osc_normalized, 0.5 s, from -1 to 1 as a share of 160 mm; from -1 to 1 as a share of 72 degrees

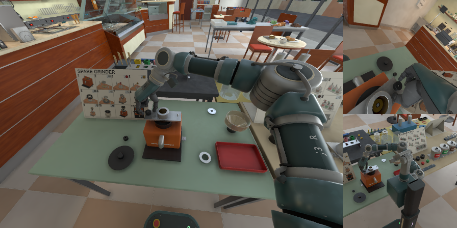R 481 144 202, -1 -1 -100, -44 90 -1, 21, tips 15 22 124, 15 72 125, 6 43 73, -10 41 62, -22 40 56. Base. Head 6 46. Camera 135 6 556, 69 7 -72, 10 -99 0

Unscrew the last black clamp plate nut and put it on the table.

[0.002, -0.008, -0.011, -0.005, -0.003, -0.671, 0.56, 0.000, 0.000, 0.000, 0.000, 0.000, 0.000, 0.000, 0.000, 0.000, 0.001, -0.002, 0.014, -0.003, 0.000, 0.019, 0.000, 0.000, 0.000, 0.000, 0.000]
